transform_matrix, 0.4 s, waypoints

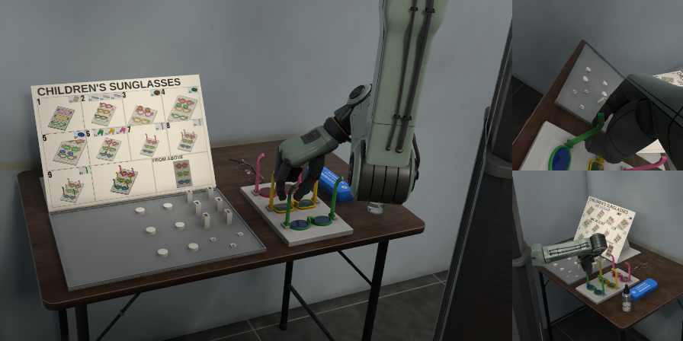R 294 -265 101, 19 -4 -98, 81 57 13, 6, tips 19 38 148, 21 75 150, 8 52 84, -13 50 74. Base. Camera 8 897 722, 27 -86 -43, -94 -33 6
matrix: -0.555 0.810 0.187 0.294 0.820 0.571 -0.038 -0.265 -0.137 0.132 -0.982 0.101; gripper: 0.006; thumb: 0.019 0.038 0.148; index: 0.021 0.075 0.150; middle: 0.008 0.052 0.084; ring: -0.013 0.050 0.074
base: 0.000 0.000 0.000

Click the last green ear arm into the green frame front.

matrix: -0.419 0.890 0.178 0.293 0.897 0.436 -0.067 -0.266 -0.138 0.132 -0.982 0.163; gripper: 0.027; thumb: 0.019 0.023 0.148; index: 0.019 0.089 0.150; middle: 0.007 0.052 0.089; ring: -0.013 0.048 0.079
